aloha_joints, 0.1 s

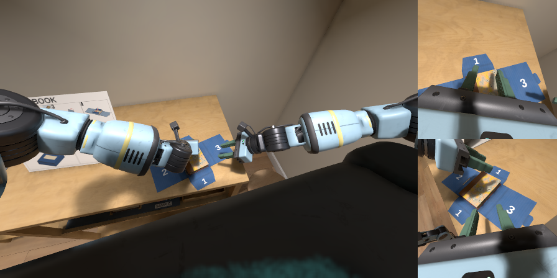R joints 105 63 -121 125 36 -15 -147, 429 -164 90, 41 65 -64, 87 -50 5, 40. L joints 115 4 -128 103 29 -62 -63, 521 -32 86, 72 -19 -66, -26 -97 0, 40. Torso joints 463. Base. Camera 149 -21 572, 58 -17 -79, -28 -96 0
[2.001, 0.069, -2.236, 1.803, 0.502, -1.079, -1.097, 0.36, 1.838, 1.099, -2.120, 2.173, 0.622, -0.262, -2.570, 0.37, 0.463, 0.000, 0.000, 0.000]

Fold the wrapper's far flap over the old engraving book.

[2.043, 0.112, -2.296, 1.786, 0.433, -0.874, -1.144, 0.36, 1.980, 1.016, -2.308, 2.153, 0.711, -0.131, -2.693, 0.37, 0.464, 0.000, 0.000, 0.000]
